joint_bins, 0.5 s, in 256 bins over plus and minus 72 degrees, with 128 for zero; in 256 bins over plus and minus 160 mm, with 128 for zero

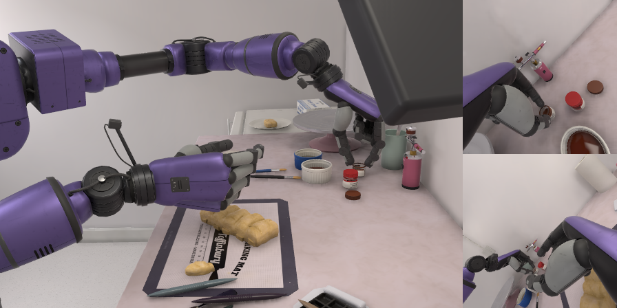R joints 63 -14 -77 75 0 -17 142, 622 580 179, -26 97 -1, 97 26 0, 37, tips 27 37 218, 27 126 219, 11 76 130, -17 70 116, -37 68 104. L joints -10 90 16 84 74 -59 28, 688 988 54, -1 -1 -100, -87 -50 1, 13, tips 26 -55 217, 27 -109 219, 11 -79 110, -17 -75 98, -39 -73 89. Torso joints 404. Camera 1373 -77 506, -73 61 -32, 65 75 -6

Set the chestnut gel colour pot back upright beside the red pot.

128 128 128 128 128 128 128 57 128 128 128 128 128 128 128 128 128 128 128 128 128 128 128 127 129 127 128 129 129 128 0 128 128 128 128 128 128 128 128 128 128 128 128 128 128 128 128
